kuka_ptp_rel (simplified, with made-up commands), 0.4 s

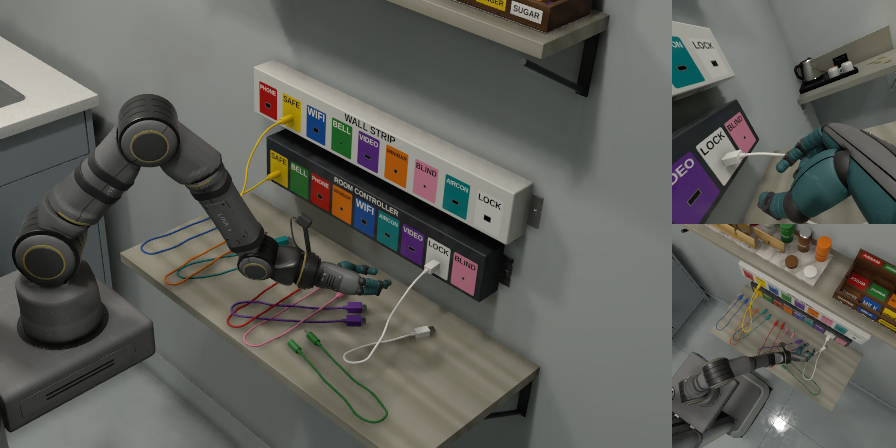R joints 42 33 9 122 18 -51 65, 501 -312 130, 93 -14 -34, -15 -99 -1, 15, tips 13 20 104, 13 58 105, 5 36 63. Torso joints 573. Base. Camera -531 -1205 1139, 60 58 -55, 71 -70 3

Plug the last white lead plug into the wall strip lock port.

PTP_REL {A1 -6.32, A2 8.11, A3 -2.24, A4 -9.28, A5 23.45, A6 3.27, A7 -16.83}
GRIP(14.4)
SET_base({forward -0.2, left 0.0, turn_left -0.04})
